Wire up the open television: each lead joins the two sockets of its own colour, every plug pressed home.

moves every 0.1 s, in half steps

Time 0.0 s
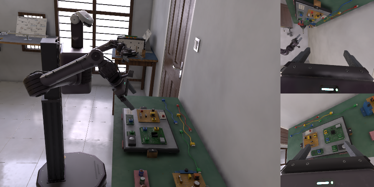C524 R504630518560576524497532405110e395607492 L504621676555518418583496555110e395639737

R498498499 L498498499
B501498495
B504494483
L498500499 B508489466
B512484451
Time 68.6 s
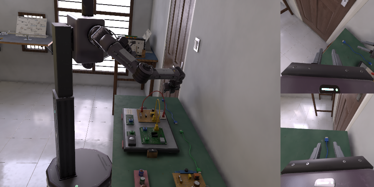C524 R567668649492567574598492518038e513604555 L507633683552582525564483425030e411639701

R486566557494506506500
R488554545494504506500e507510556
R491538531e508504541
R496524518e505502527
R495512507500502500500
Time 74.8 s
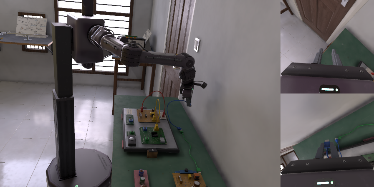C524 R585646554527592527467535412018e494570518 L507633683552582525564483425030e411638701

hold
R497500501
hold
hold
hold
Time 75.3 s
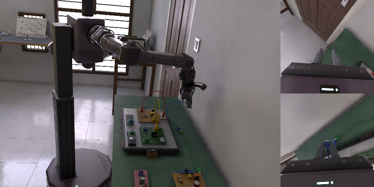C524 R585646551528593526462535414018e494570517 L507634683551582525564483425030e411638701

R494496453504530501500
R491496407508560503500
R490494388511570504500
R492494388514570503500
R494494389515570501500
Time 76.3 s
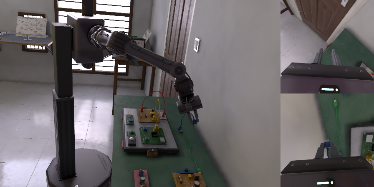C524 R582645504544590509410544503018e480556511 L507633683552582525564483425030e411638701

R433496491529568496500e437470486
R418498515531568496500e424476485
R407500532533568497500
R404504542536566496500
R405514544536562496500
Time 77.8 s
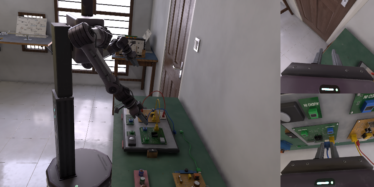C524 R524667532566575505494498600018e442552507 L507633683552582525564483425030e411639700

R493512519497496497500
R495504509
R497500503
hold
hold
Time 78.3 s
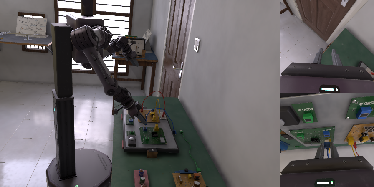C524 R523670535567574505492500600018e443554507 L507633683552582525564483425030e411639700

hold
hold
R499500502
hold
hold
hold
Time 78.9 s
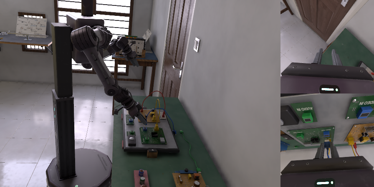C524 R524670535567574505492500600018e444554507 L507633683552582525564483425030e411639700

R496500501501500498500
R496504501501500496500
R498508499499500496500
R498508499499500496500
R497508501
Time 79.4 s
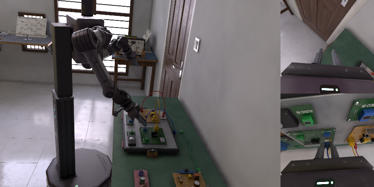C524 R523672535569572506492500600018e445556506 L507633683552582525564483425030e411639700

R497508501501502498500
R497510501
R497510501
R497508501
R497510501
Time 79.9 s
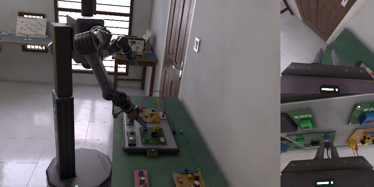C524 R523675535570572505493500600018e447559506 L507633683552582525564483425030e411639700

R496510501e520506499
R496512499e541498498
R496518499e558498500
R496520499e555500501
R496522501e546506502
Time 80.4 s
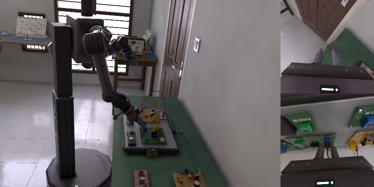C524 R523677535571571505493500600018e456559506 L507633683552582525564483425030e412638700

R496520501e540504502
R496522501501498504500
hold
hold
hold
R496510501499500502500
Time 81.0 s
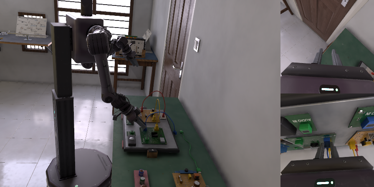C524 R523677535572570505493500600018e460559506 L506633683552582525564483425030e411638701

R496498499500500500500e510494502
R498494499500500500500e514492503
Re512496502
R497494501
hold
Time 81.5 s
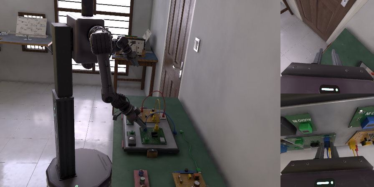C524 R523677535572570505493500600018e462558506 L507633683552582525564483425030e411639700

hold
R497498501500500500500
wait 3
R497498501500500500517
hold
hold
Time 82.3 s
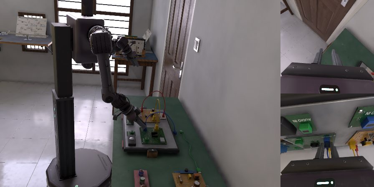C524 R523676535571570505493500600023e462558506 L507633683552582525564483425030e411639700

hold
hold
hold
R496498501
R492492499
R485484499499500497500e496488501
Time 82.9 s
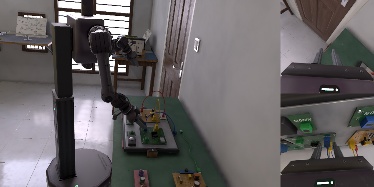C524 R523676535571570505493500600035e462557506 L507633683552582525564483425030e411639700

R477474498e487478502
R468464499502500501500
R467454497505500504500
R474444495510500508500
R488436493515502516500
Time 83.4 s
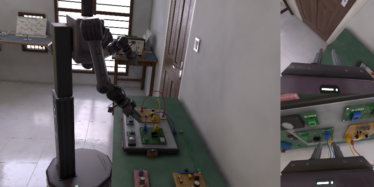C524 R516665534569572508493496600035e452545508 L507633683552582525564483425030e411639700

R504432495519502524500
R522432504523502530500
R536434513524506532500
R543438528524510534500
R547442545524512534500
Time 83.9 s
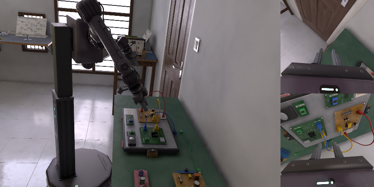C524 R524646538546586523504472596035e447525518 L507633683552582525564483425030e412639700

R550446563523514530500
R548446573521516525500
R540450570518516519500
R531458560518514515500
R520468545514510507500
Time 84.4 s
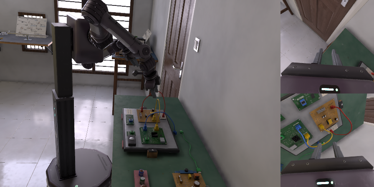C524 R536634555531589533524458588035e453526517 L507633683552582525564483425030e411639700

R510476531509508503500
R502484518506504502500
hold
hold
hold
B499498500
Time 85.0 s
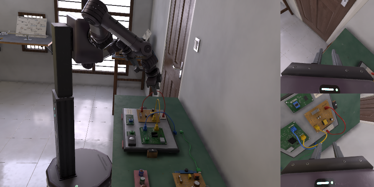C524 R537631558531588536527456586035e453527516 L507633683552582525564483425030e411639700

B496491501
B492480501
B487468501
B482459502
B479453502
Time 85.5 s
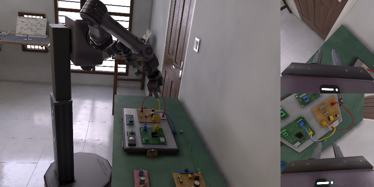C524 R538631546531588535526456586035e454527503 L507634670552582525564482426030e412639687

B479450502
B479451502
B481455503
B483461502
B487469501
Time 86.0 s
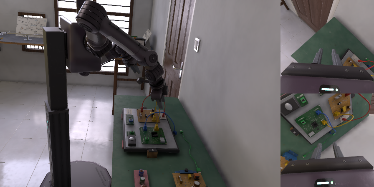C524 R540631516531588536526456586035e457527475 L509633640551582526565483426030e413639659

B491480501
B497492501
hold
hold
hold
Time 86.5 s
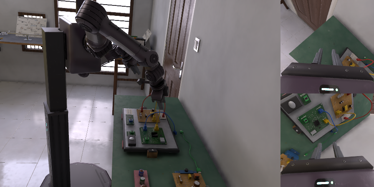C524 R541631514531588536525456586035e458527470 L509634638551582526565482426030e413639653

hold
hold
hold
hold
hold
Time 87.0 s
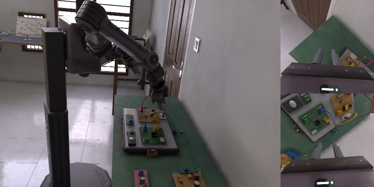C524 R541631512531588536526456586035e458527470 L509633637551582526565483426030e414639653

hold
R501502504497494497484 L496496511499500504500
R505508504491486495500 L494492521497500508500
R512516509484474492500 L490494539493498512500
R517524517479462488500 L485496558490496516500
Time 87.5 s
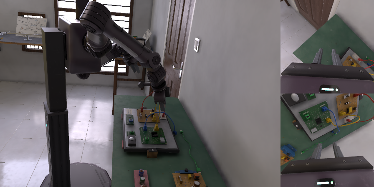C524 R543634514530590533510463592031e462528470 L508632643545586523567485427030e414640646

R523532523476450485500 L481502576489496513500
R526536527472442483500 L481508582488494509500
R527538531472436483500 L484512573491492501500
R527538531474432484500 L488512557493490495500
R528538529476430485500 L491510537496492492500
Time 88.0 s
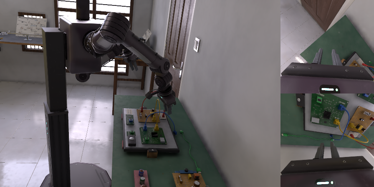C524 R550644521526592527458486589019e480535469 L505635661540590518571481433030e414641634

R528538529478430485500 L494508521499494491500
R527538531481432487500 L497504509500496494500
R525536530486432491500
R526536529494432494500
R526534527500432494500
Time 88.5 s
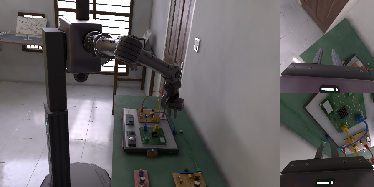C524 R559656530516594530408503539019e493554469 L504636663544588518573477435030e411642633

R527532525505436493500
R525532524508436495500
R521534525513436494500
R519534528516436491500
R521536529517438489500e543566556
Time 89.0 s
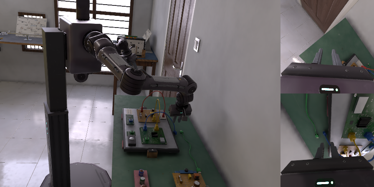C524 R567666537499589546402508481019e500587475 L504636663544588518573478435030e411642633

R520538526519442488500e552536557
R516540521523448489500e551522559
R512542515523456489500e550516561
R507540511518468492500e543510558
R504532508513478492500e537506550
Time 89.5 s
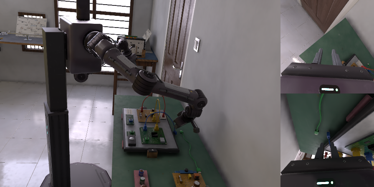C524 R571677542484579559419523447019e512594491 L504636663544588518573477435030e411642633

R498524506508488495500e526506535
R496514505503494497500e515504524
R495506502e510502514
R496500501500500500500e505500508
hold
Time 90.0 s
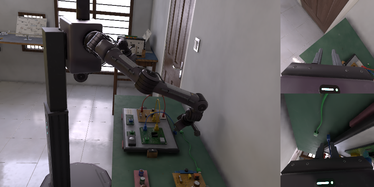C524 R571680542482577561421526444019e515594496 L504636663544588518573477435030e410642633

hold
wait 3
R493496502
hold
hold
hold
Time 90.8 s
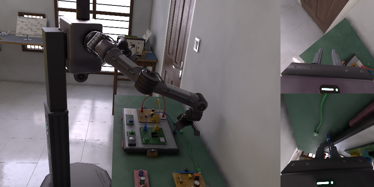C524 R571680542482577561421526444019e515594495 L504636663544588518573477435030e411642633

R497506503497502501505
R496514505
R495522507495502502500e509502516
R495526509493502502500e510504519
R495524509496502501500e508508520
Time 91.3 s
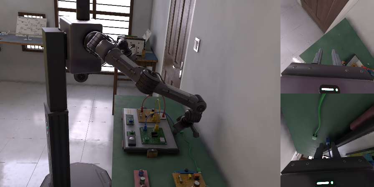C524 R571685544482579558420523445024e516595497 L504636663544588518573477435030e411642633

R493524508e507512522
R492528510e506514519
R492530510498500499476
R492532510
hold
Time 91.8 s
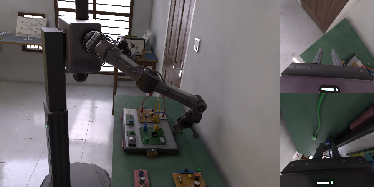C524 R571685544482579559419522446023e518595500 L504636663544588518572477435030e411641633

hold
R494518511499500497500
hold
hold
hold
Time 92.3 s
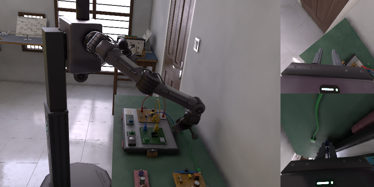C524 R570689545482580558419522445010e517596500 L504636663544588518573477435030e411642633

hold
R495492502
R495480502
R498456499499498497500
R496436499499498496500
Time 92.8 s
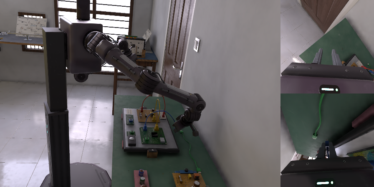C524 R570685545482580557420522444010e516594496 L504636663544588518573478435030e411642633

R494416500500496494500
R494402500498494493500
R496392501497494490500
R497390503497494490500
R495392502498492489500e489452472
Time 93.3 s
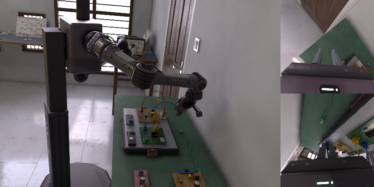C524 R570658545487583555425527440010e511583484 L504636663544588518573477435030e411642633

R490396503497490486500
R482408504494484481500
R473424505490476475500
R465446509486468469500
R460464511482462468500
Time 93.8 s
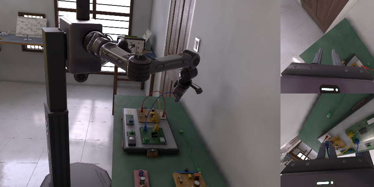C524 R564635546496589545448536422010e505573476 L504636663544588518573477435030e411642633

R455480513477456468500
R455492513475452470500
R457498512477456475500
R460498511478460479500e509496505
R464498510478462484500e512486509 Le503500499
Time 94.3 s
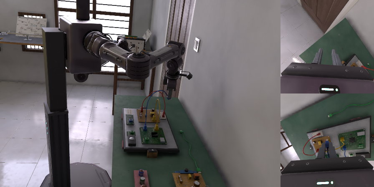C524 R553634549505597524493525403010e504571475 L504636663544588518573478435030e411642633

R469498510483468488500e515478512 Le503500497
R474498508484472490500e513474511 Le504500501
R474498508484474490500e515472512 Le502500505
R471498509482472491500e517468517
R469500510481470493500e522464523
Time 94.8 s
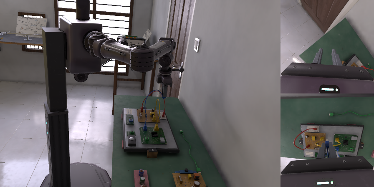C524 R547634551510599512519510402010e507564478 L504636663544588518573477435030e411642633

R467498509479468494500e526458529
R462498510476464496500e530446541
R455498513470458500500e538430559
R448498515467454503500e542426577
R445498516465452509500e540420595
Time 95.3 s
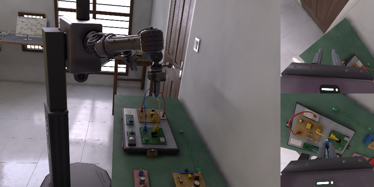C524 R535634555511599488558484420010e516548491 L504636663544588518573478435030e411642633

R443500517465452513500e531414613
R443500517465454515500e520414626
R445498516466456517500e505420634
R445498516467456522500e496438635
R443500516468456524500e491460629
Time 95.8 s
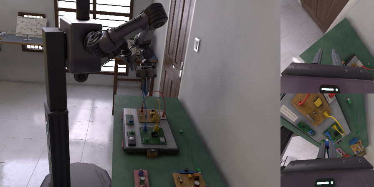C524 R520634559507591460588476460010e519526525 L504636663544588518573478435030e411642633

R441504510469456527500e488476621
R441514504473458528500e491498605
R444528495476460530500
R451546489482464527500
R461566486488472521500
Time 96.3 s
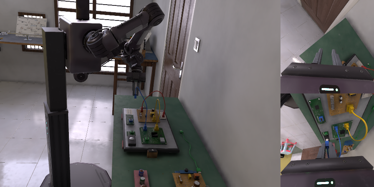C524 R507640559503582442600494497010e518527552 L504636663544588518573477435030e411642633

R473582486495480515500
R484594492502488507500e526582535
R493592495e522580527
R497580497505498498500
R498560499
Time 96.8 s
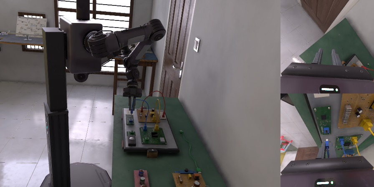C524 R503666557504581442600500508010e523547562 L504636663544588518573477435030e411642633

R496540501e509538505
R498522499e507526498
hold
hold
hold
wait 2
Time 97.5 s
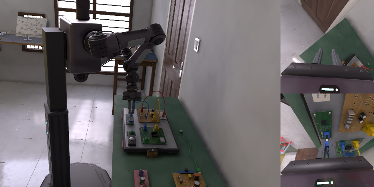C524 R503670557505582443600500508010e525553563 L504636663544588518573477435030e411642633

hold
R499500497
hold
R499500497
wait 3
R498504499501500498500
R498508499503500499500
R498510499
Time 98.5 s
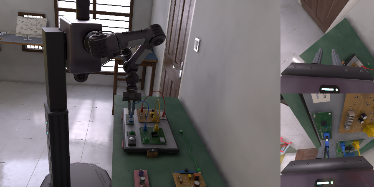C524 R503671557505582443600500508010e525553563 L504636663544588518573477435030e411642633

R498510499503500499500
R498510499
R498510499
R498510499e507516492
R500510500e509522488
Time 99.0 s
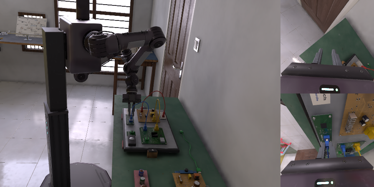C524 R503674557505583444600499508010e525556563 L504636663544588518573477435030e411642633

R498514499e508522490
R498518499e504522495
R498524499
R498528499
R499530497
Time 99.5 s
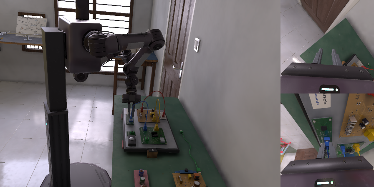C524 R503675558506581442600499508011e526560563 L504636664544588518573477435030e411642633

R499530491
hold
hold
hold
hold
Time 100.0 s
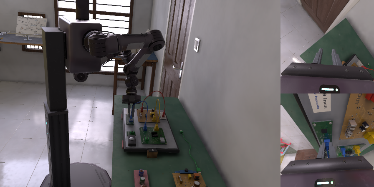C524 R503676559506582443600499508010e526561563 L504636664544588518573477435030e411642633

R499502491
R499488497501500498500
R500478500
R499474502498500499500
R496476499
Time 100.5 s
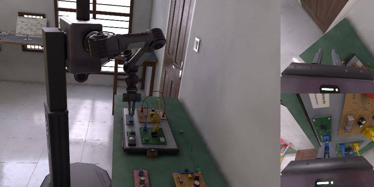C524 R503672559506582443600498508010e526558562 L504636663544588518573477435030e411642633

R496478494500500500500
R498484489502500501500
R498492487
R499496491502500501500
hold
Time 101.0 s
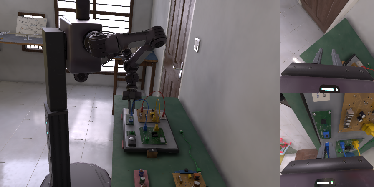C524 R503669557505583444600499508010e527555559 L504636663544588518573477435030e411642633

hold
hold
R498502499506500500500
R497502501516500502500
R499504502526500503500
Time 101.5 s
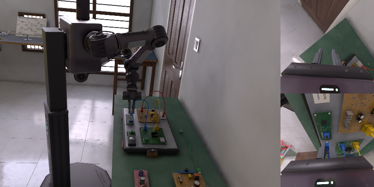C524 R503670557505587451600499508010e528553555 L504636664544588518573477435030e411642633

R499508502537500505500e520502392
R499510504541500504500e520524356
R497512501539500504500e508532356
R497510501531500503500e495526390
R497508503521500501500e492518423
